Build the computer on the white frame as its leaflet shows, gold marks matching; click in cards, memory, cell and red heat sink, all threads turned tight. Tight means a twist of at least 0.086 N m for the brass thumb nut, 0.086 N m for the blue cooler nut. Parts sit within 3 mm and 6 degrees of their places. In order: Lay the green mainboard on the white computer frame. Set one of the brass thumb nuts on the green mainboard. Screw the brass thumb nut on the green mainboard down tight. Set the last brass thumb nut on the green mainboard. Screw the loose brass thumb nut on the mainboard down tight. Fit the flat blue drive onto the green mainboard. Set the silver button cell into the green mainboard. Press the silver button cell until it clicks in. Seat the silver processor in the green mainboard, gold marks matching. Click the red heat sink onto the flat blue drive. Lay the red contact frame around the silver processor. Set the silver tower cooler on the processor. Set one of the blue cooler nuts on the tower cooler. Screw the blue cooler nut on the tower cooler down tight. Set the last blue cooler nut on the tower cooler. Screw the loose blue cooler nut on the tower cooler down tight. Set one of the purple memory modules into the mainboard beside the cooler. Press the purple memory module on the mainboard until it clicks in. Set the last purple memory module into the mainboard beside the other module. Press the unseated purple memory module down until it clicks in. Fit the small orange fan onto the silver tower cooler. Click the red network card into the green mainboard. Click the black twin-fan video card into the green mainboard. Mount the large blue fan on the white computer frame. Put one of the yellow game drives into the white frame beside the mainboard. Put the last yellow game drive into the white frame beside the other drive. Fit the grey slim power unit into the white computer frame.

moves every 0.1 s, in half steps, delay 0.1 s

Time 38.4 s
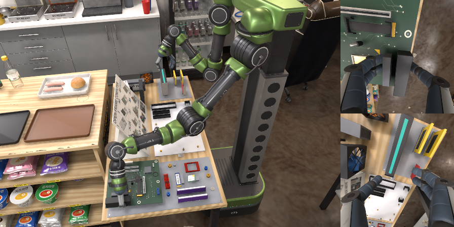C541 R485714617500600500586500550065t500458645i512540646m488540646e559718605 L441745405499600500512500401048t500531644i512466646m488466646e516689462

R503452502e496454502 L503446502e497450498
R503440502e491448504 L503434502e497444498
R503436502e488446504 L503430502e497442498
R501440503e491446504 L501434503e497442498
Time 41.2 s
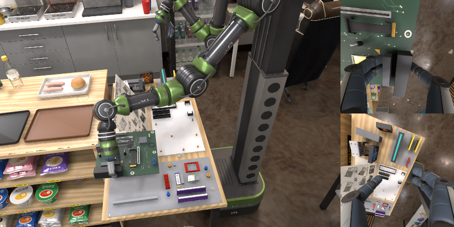C541 R485662618500600500586500550065t500458645i512540646m488540646e559666605 L441694405500600500512500401048t500531644i512466647m488466646e516637462

R503498502 L534504509
L558516517504500500500
L577524524
L593534532
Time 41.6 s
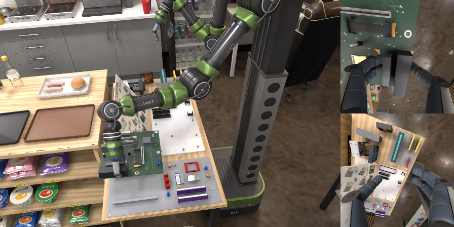C541 R485662617500600500586500550065t500458645i512540646m488540646e559666605 L446696406499600500512500401048t500531644i512466647m488466646e520641463

L605540539
L612546547504500498500
L610548554
L605550562
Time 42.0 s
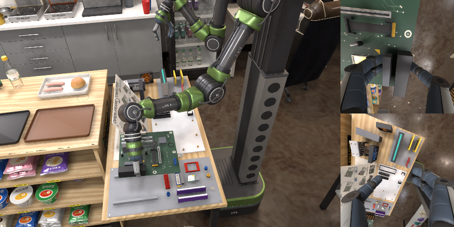C541 R485662617500600500586500550065t500458645i512540646m488540646e559666605 L463704412499600501512501401048t500531644i512466647m488466646e535653470

L599552568
L592554575504500498500
L586556581
L578556590
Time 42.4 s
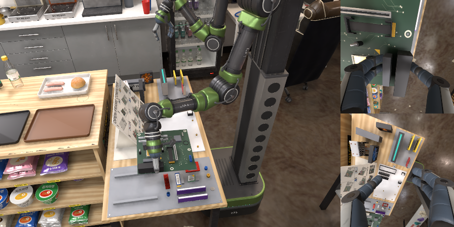C541 R485662618500600500586500550065t500458645i512540646m488540646e559666605 L479713424500600501512501401048t500531644i512466647m488466646e552662480

L571558595506500499500
L559556602
L550556606
L538556610
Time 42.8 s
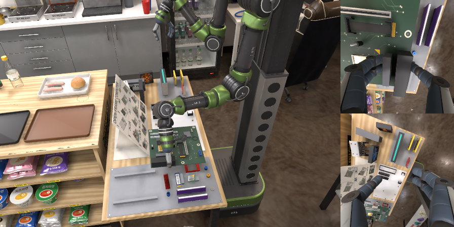C541 R485662618500600500586500550065t500458645i512540646m488540646e559666605 L490724440500600502512502401048t500531644i512466647m488466646e567665488

L529556614t500466488i500532489
L520554616506500499500
L514552619
L505550618
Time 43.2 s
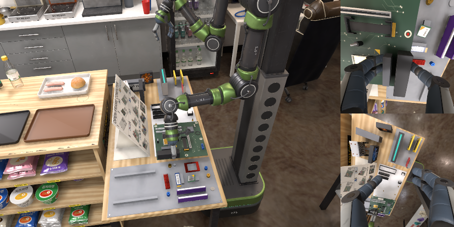C541 R485662618500600500586500550065t500458645i512540646m488540646e559666605 L495734459501600503512503401049t500532644i512466647m488466646e576666492

L498548618
L493546606
L490542593506500499500
L493538569
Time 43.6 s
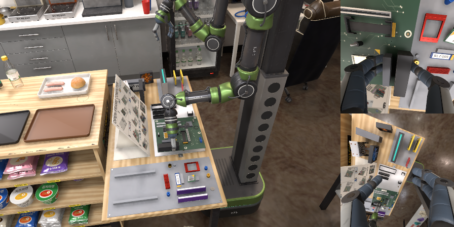C541 R485662618500600500586500550065t500458645i512540646m488540646e559666605 L494743478501600503512503401049t500532644i512466647m488466646e576666493

L494532548
L495522527
L498514515
hold
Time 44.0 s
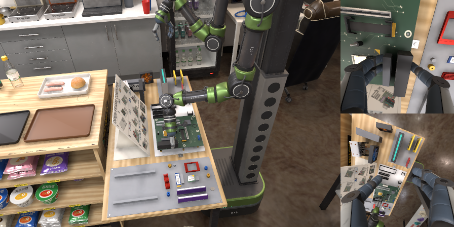C541 R485662618500600500586500550065t500458645i512540646m488540646e559666605 L493748486502600504512504401049t500532644i512466647m488466646e572666493

hold
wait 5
L503498499
hold
hold
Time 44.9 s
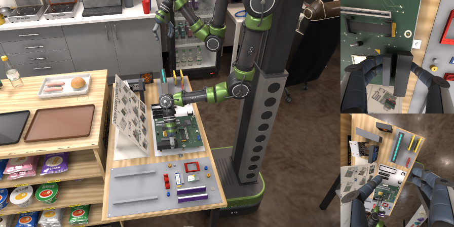C541 R485662618500600500586500550065t500458645i512540646m488540646e559666605 L492749487501600505512504401049t500532644i512466647m488466646e571666493

hold
L500496500
L498498499502500497500
L495500497501500494500
L495504497
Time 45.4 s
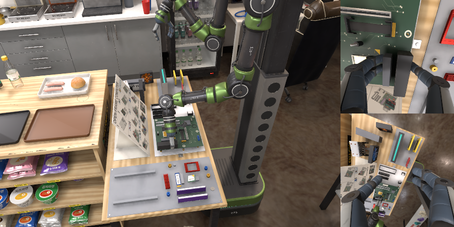C541 R485662618500600500586500550065t500458645i512540646m488540646e559666605 L492750487502600505512504401049t500532644i512466647m488466646e571666493

L498506499
L501508498
L503508499
L503510499
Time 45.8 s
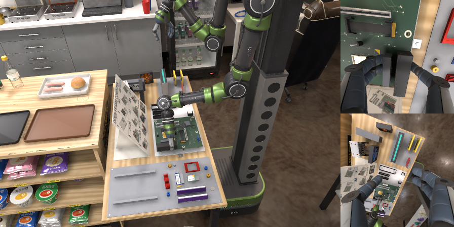C541 R485662618500600500586500550065t500458645i512540646m488540646e559666605 L491751486504600504512504401049t500532644i512466647m488466646e568666494

L502510501
L500510500i500533488
L500510500
L503508499
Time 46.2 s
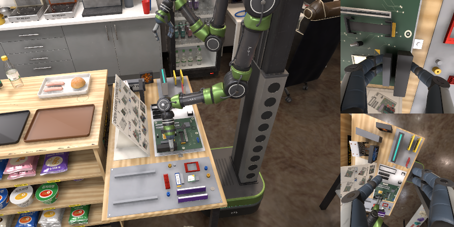C541 R485662618500600500586500550065t500458645i512540646m488540646e559666605 L491754486504600504512504401049t500532644i512466647m488466646e567666494

L503506499
L503504499
L502502501
L503496499
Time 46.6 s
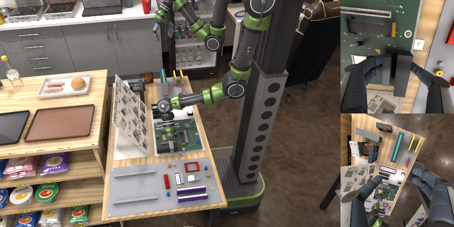C541 R485662618500600500586500550065t500458645i512540646m488540646e559666605 L491755486504600504512504401048t500532644i512466647m488466646e567666494

hold
hold
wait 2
L502496501
L502498501500500500500t500469490i500530489m500529491
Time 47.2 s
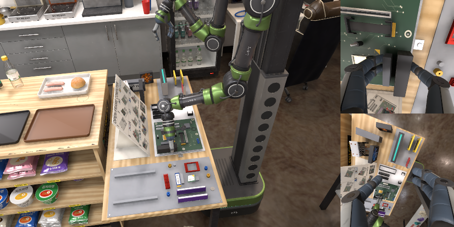C541 R485662618500600500586500550065t500458645i512540646m488540646e559666605 L492755486504600504512504401048t500532644i512466647m488466646e567666494

Lt500486497i500514497m500514497
Lt500501500i500499500m500499500
Lt500501500i500498500m500498500
Lt500502500i500497500m500497500
Lt500503500i500497500m500497500
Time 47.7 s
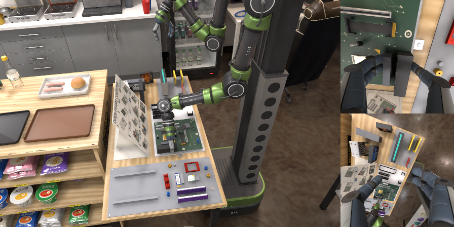C541 R485662618500600500586500550065t500458645i512540646m488540646e559666605 L492755486504600504512503401053t500534644i512465647m488465646e567665494

Lt500503500i500497500m500497500
Lm500498500
Lt500503501
hold
Lt500502501
L503492499
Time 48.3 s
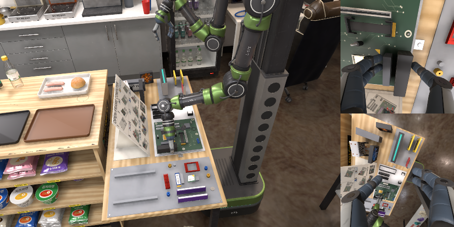C541 R485662618500600500586500550065t500458645i512540646m488540646e559666605 L492755486504600504512504401061t500539645i512461647m488461646e567666494

L503482499t500501500
L503472499
L500464500
L502466501
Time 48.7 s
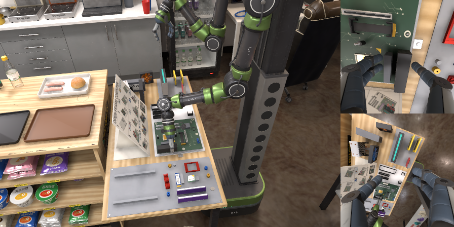C541 R485662618500600500586500550065t500458645i512540646m488540646e559666605 L492752486504600504512504401062t500540645i512461647m488461646e568666494

L500472500
L503482499
hold
hold
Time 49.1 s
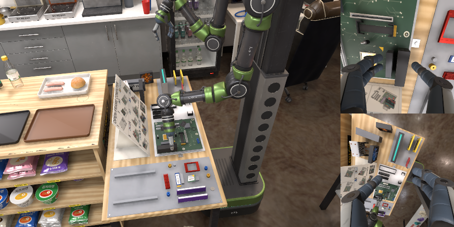C541 R485662618500600500586500550065t500458645i512540646m488540646e559666605 L492748486504600504512504401062t500540645i512461647m488461646e569666494

hold
L500492488t500498500i500502500m500502500
L499486476499500502500t500490500i500510500m500510500
L497486451t500488500i500512500m500512500
L496490430496500502500t500488500i500512500m500512500
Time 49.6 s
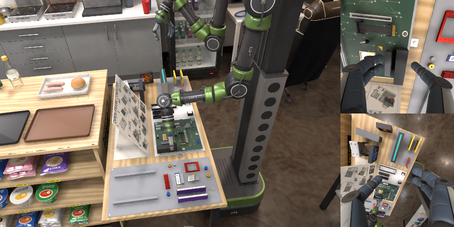C541 R485662618500600500586500550065t500458645i512540646m488540646e559666605 L491747485504600504512504401057t500537645i512464647m488464646e570666493

L493496409495500504500t500489500i500512500m500511500
L493504397495500504500t500491498i500507498m500507499
L492514401495500504500t500498500i500503500m500502500
L494522414495500504500t500495499i500505499m500504499
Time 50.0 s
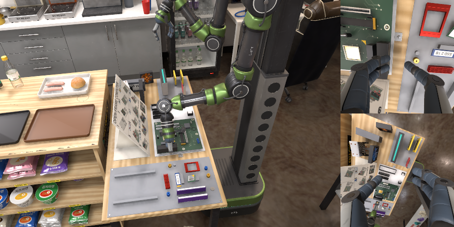C541 R485662618500600500586500550065t500458645i512540646m488540646e559666605 L490746471502600503512502401029t500523645i512478646m488477646e570666492

L495530439t500483494i500514496m500514496
L498532461t500497500i500503500m500503500
L500526481t500489496i500509497m500509497
L502518492t500509504i500493503m500494503
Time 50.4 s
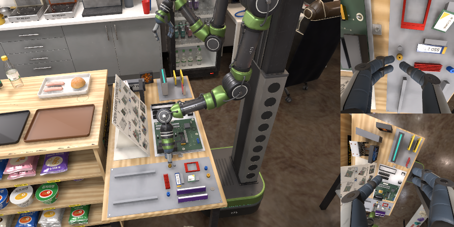C541 R485662618500600500586500550065t500458645i512540646m488540646e559666605 L489751459501600501512501401009t500512642i512487644m488486644e567665491

L501508498499500502500i500494502m500495502
hold
L502500501499500502500
hold
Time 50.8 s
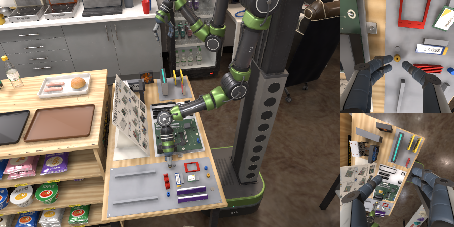C541 R485662618500600500586500550065t500458645i512540646m488540646e559666605 L489753458500600500512500401022t500520645i512481646m488481646e566665491

Lm500499500
hold
hold
L503510499500502500500
L506520499
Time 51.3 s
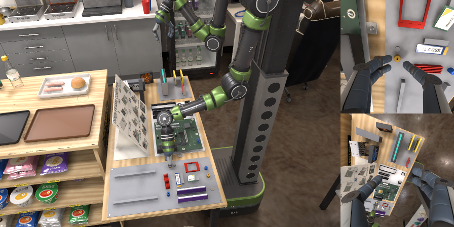C541 R485662618500600500586500550065t500458645i512540646m488540646e559666605 L489753458500600500512500401024t500521646i512480646m488480646e566665491

L506526499
L504526498
L504522498
L503516499
